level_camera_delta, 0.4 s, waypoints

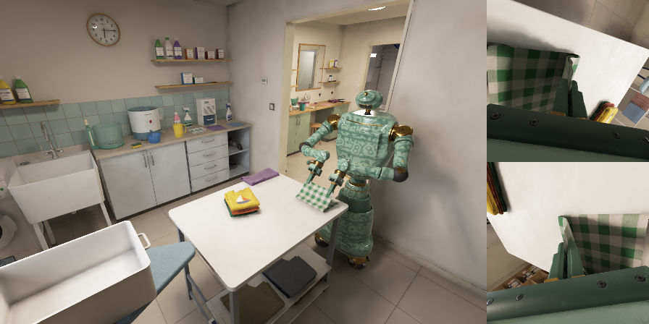R 430 736 1337, -49 79 -38, 61 62 49, 3. L 525 743 1205, -50 78 -38, -61 -62 -50, 3. Base. Camera 1637, -1 40 92, 100 2 0

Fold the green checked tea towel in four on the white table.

R513505510500500501499 L511505509499500501498 B500500500
